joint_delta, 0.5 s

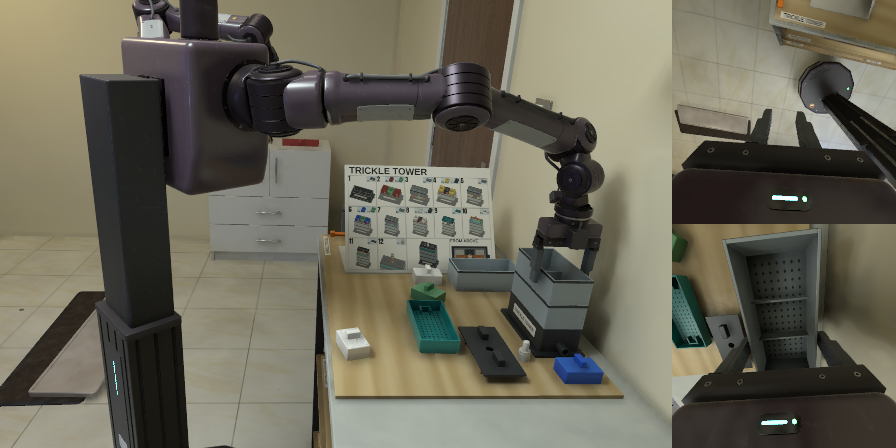R joints 100 51 -132 45 -69 28 36, 534 -569 161, 0 0 -100, 76 -64 0, 94. L joints 148 57 -131 126 -82 29 117, 384 257 335, 0 0 -100, -55 -83 -1, 34. Torso joints 853. Base. Camera -451 -916 584, 66 67 -34, 73 -69 5

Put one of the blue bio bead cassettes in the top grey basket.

R562519491512443492464500 L500500500501500500501500 B500500500
